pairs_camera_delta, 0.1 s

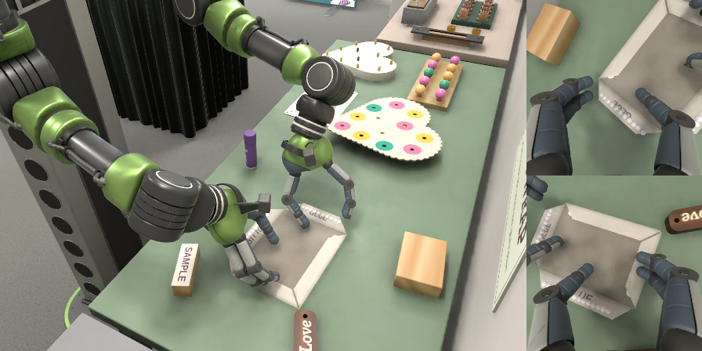R 10 133 730, 58 64 51, -13 68 -72, 60, tips 0 -39 145, 12 38 146, -12 39 146. L 111 70 794, 29 95 10, -95 27 17, 59, tips 0 39 145, 12 -37 146, -12 -37 147. Base. Camera 601, -3 -76 -65

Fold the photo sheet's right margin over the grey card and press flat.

R: position x=+0 y=-2 z=+1 rotation rx=+0.0 ry=+0.0 rz=+0.0 grip=+8 thumb thumb_x=+0 thumb_y=-9 thumb_z=+0 index index_x=+0 index_y=+8 index_z=+0 middle middle_x=+0 middle_y=+4 middle_z=+2 | L: position x=-1 y=+3 z=+4 rotation rx=+0.5 ry=+0.3 rz=-0.2 grip=+6 thumb thumb_x=+0 thumb_y=+6 thumb_z=+1 index index_x=+0 index_y=+0 index_z=+0 middle middle_x=+0 middle_y=+0 middle_z=+0 | base forward=+0 left=+0 turn_left=+0.0
